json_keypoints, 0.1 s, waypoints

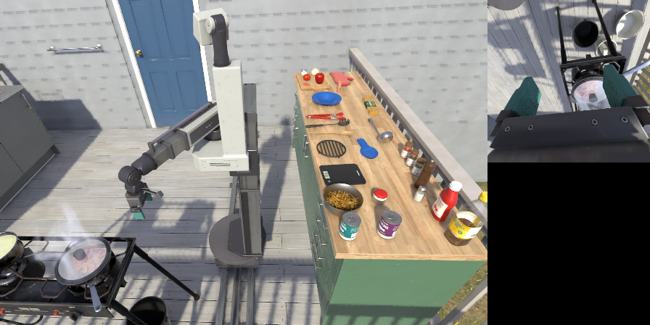R 321 458 1098, 0 0 -100, 0 100 0, 94. Base. Camera -183 1221 1962, 6 -77 -63, -100 -3 -6
{"arm": {"points": [321.3, 458.4, 1217.9, 321.3, 401.4, 1097.9, 321.3, 515.4, 1097.9]}, "base": [0.0, 0.0, 0.000]}

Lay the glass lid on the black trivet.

{"arm": {"points": [321.3, 458.5, 1200.0, 321.3, 401.4, 1080.0, 321.3, 515.4, 1080.0]}}
